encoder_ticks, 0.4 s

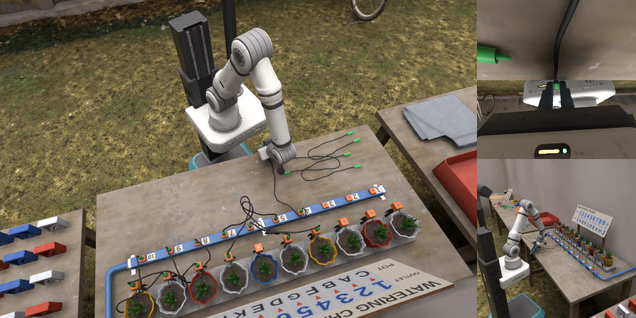R joints -4 26 130 8 66 5, 306 45 12, -67 9 -74, -13 -99 0, 12. Torso joints 407. Base. Camera 802 -364 969, -45 26 -85, 56 83 -5
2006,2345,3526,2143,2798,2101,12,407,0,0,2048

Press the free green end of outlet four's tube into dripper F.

2015,2282,3520,2131,2846,2106,0,407,0,0,2048
